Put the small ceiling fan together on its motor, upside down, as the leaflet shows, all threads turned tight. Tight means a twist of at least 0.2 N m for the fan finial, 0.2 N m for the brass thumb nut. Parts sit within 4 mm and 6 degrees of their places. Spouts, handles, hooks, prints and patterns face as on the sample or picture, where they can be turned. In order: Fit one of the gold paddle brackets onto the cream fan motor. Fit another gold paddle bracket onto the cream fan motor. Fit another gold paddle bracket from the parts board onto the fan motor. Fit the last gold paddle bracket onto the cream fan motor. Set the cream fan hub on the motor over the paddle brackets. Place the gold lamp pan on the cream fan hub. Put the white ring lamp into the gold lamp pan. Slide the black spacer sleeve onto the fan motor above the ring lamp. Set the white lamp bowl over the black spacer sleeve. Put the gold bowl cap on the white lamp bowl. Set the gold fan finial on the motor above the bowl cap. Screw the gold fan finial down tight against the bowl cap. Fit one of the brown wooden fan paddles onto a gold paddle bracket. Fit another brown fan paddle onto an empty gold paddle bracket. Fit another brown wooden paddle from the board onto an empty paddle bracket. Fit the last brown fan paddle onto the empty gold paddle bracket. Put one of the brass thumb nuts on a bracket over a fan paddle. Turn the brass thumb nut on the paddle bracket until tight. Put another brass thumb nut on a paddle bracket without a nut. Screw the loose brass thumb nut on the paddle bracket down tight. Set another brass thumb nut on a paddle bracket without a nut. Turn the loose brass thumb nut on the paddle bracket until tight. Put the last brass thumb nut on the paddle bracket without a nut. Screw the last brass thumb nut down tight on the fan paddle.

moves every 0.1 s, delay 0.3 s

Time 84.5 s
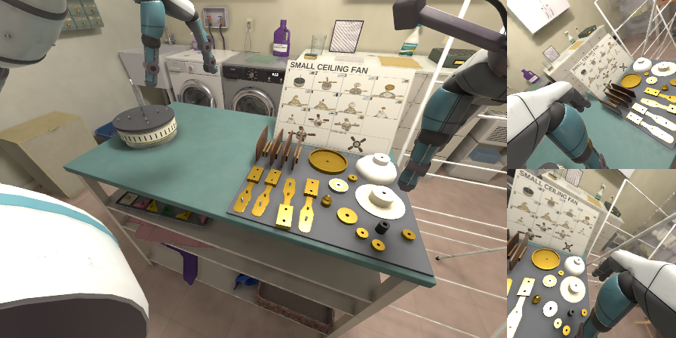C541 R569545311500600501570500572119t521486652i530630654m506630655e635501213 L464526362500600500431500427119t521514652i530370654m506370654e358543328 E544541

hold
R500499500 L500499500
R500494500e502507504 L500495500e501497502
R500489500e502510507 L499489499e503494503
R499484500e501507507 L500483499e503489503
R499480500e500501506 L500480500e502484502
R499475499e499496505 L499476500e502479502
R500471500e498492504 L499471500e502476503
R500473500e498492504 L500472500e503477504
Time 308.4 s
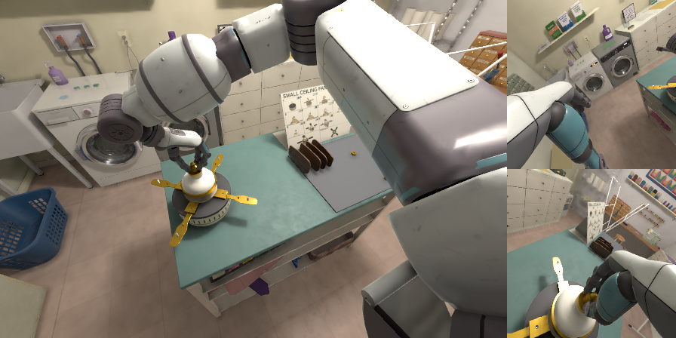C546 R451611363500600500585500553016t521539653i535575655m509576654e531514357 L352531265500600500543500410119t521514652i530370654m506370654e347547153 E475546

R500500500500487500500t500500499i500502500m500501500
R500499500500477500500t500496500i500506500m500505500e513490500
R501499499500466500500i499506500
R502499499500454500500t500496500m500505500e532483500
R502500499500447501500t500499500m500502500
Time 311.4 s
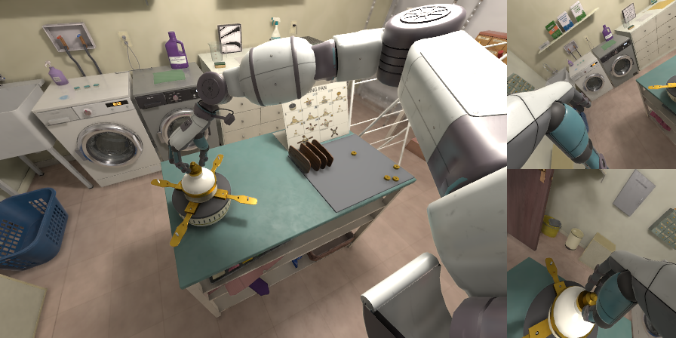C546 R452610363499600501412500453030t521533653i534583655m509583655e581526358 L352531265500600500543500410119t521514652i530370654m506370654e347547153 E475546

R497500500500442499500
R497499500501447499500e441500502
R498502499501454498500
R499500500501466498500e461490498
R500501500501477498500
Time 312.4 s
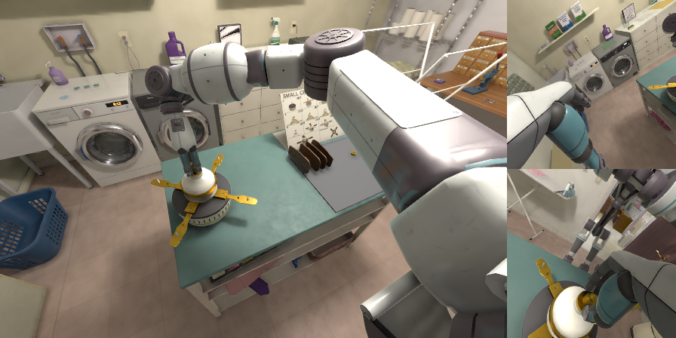C546 R452611364499600499529500404030t521533653i534583655m509583655e543534362 L352532265500600500543500410119t521514652i530370654m506370654e347547153 E475546

hold
Rt500503500i500497500m500497500
R500500500500501500500t500505500i500495500m500495500
R500501499500502500500t500505500i500495500m500495500
R499501499500503500500t500504500i500494500m500495500
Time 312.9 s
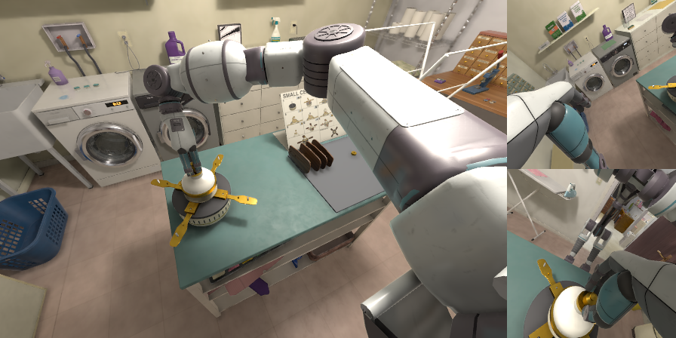C546 R452611364499600500529500404030t521533653i534583655m509583655e543533362 L352531265500600500543500410119t521514652i530370654m506370654e347547153 E475546

R500500500500504500500t500499500i500494500m500495500
R500500500500507500500i500499500m500494500
R501500500500513500500t501507498i499496498m500497498
R501500501500523500500t502518495i498493497m500494496e522500501
R501500502500534501500t503527492i498488496m499490495
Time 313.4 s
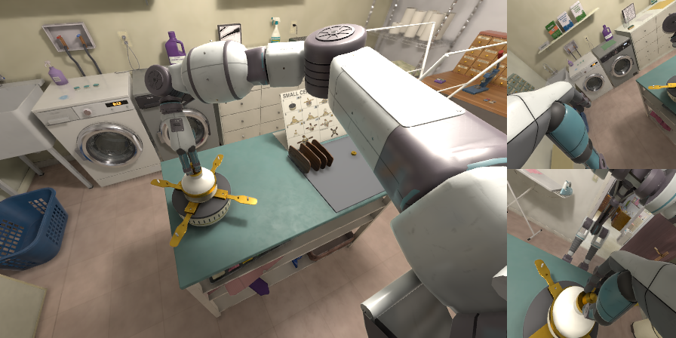C546 R452611363500600500524500403020t521536653i534576655m509577655e544533362 L352531265500600500543500410119t521514652i530370654m506370654e347547153 E475546

R502500501500544501500m499489495e545496500
R502500500500550501500i498487496
R502499499500553501500e555489495
R502499499500552501500
R502499499500549501500e545478491
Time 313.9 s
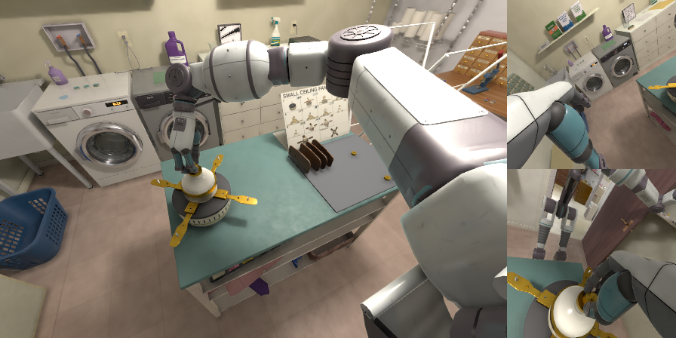C546 R452611363500600501471501404015t520540652i535576654m508576654e556533362 L352531265500600500543500410119t521514652i530370654m506370654e347547152 E475546

R502499499500546502500
R501499499500540502500e524466490
R501499499500533502500
R501499499500529501500
R500499499501527500500e491449489
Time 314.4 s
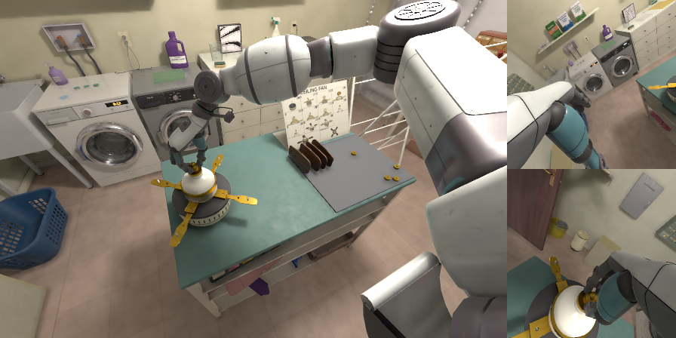C546 R452611363500600501409500459015t520540652i535575655m508576654e578524359 L352531265500600500543500410119t521514652i530370654m506370654e347547153 E475546

R500499499501524500500e480442487
R501499499501520500500t506522492
R501499500500518500500e479459488
R501499499500517500500e490479493
R501499499500516500500i496486495e502502500
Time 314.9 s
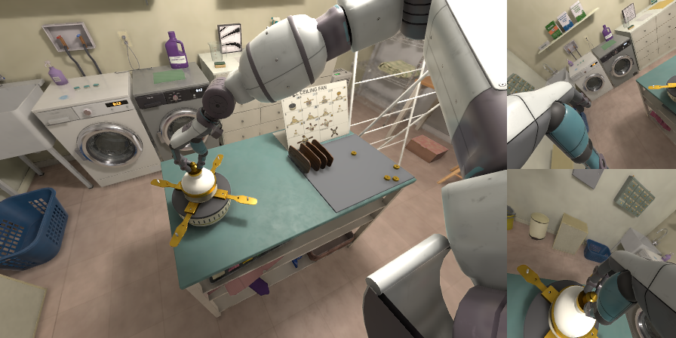C546 R452611363499600500400499505015t520541652i535576655m508576654e577502354 L352531265500600500543500410119t521514652i530370654m506370654e347547153 E475546

R500499498501516500500e514520506
R500500498501522500500e522543512
R500500498501532500500e521558515
R500499499500540500500
R499499499500546500500
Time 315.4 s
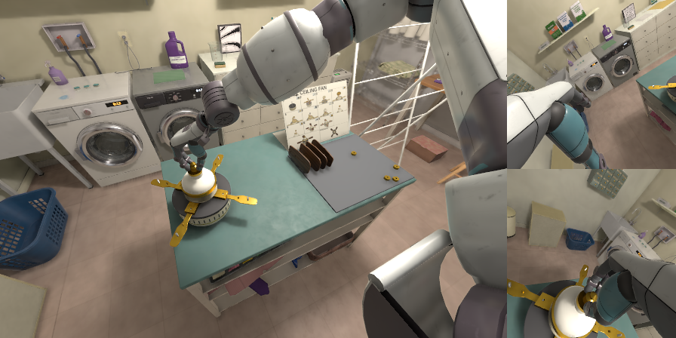C546 R452611362500600500406499534015t521541652i534576655m508575654e574495352 L352531265500600500543500410119t521514652i530370654m506370654e347547152 E475546

R498499499501550499500
R498499499501553499500e450505508
R498499499501554499500e443501506
R498499499501554499500
R498499500500554498500e440502501
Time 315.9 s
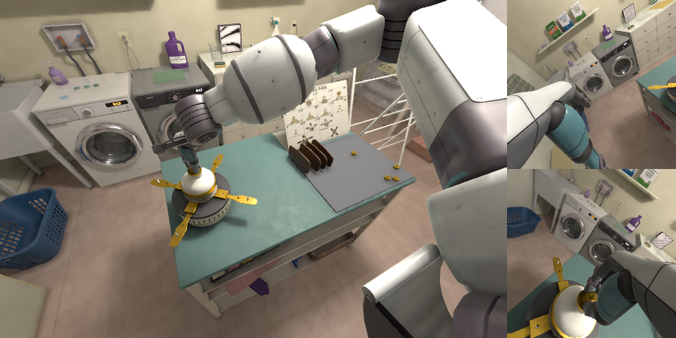C546 R452611362499600500455500589015t522541652i534577655m508575654e573513358 L352531265500600500543500410119t521514652i530370654m506370654e347547153 E475546

R498499500500553498500e443499498
R498498500500552498500
R499499500500547498500e460508497
R499499501500539499500e466495494
R499498500500528499500e474487493
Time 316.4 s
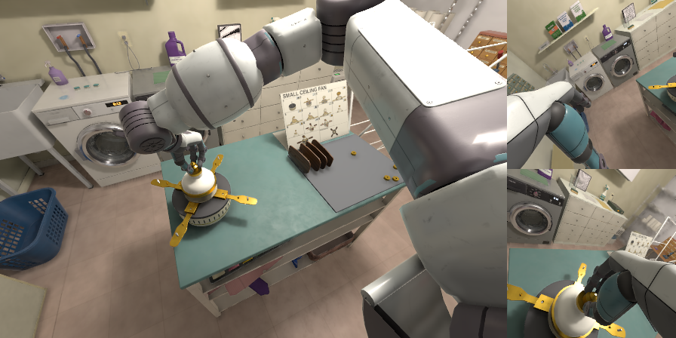C546 R452611362499600500545501589015t522540652i534576655m508575654e546515359 L352531265500600500543500410119t521514652i530370654m506370654e347547153 E475546

R500498500500518499500e483488494
R500498500499509499500
Rt503520494i498487496m500493497
Rt503516495i498489496m501494498
Rt502515496m501495498
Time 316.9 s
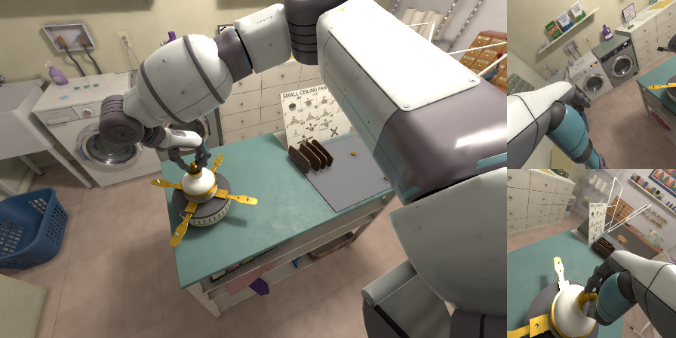C546 R451611363500600500584500554015t522540652i534576655m508575654e531514357 L352531265500600500543500410119t521514652i530370654m506370654e347547153 E475546

hold
R500499501t501508498i499494499m500497499
R500499501500499500500t500501500i500500501m499500500
R500499502500498500500t500500499i500501500
R500499502500497500500t500500499m500501500
R500500501500494500500t500500499i500501499
R500500500500491500500t501500500i500502500m500501500
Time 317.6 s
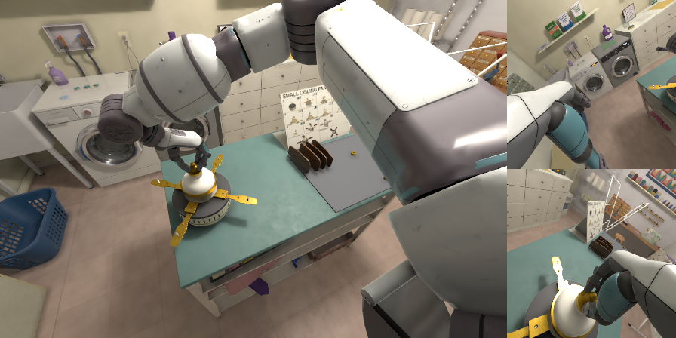C546 R451611363500600499585500553017t521539653i534577655m508576654e530513357 L352531265500600500543500410119t521514652i530370654m506370654e347547153 E475546

R500500500500483500500t501497500i500505500m500505499e508491500
R500499500500472500500t500496500m500506499
R501499499500460500500t500495501m501506500e525485500
R502499500500451501500t500498501m501502501
R502499500500446501500t500500501e547485500
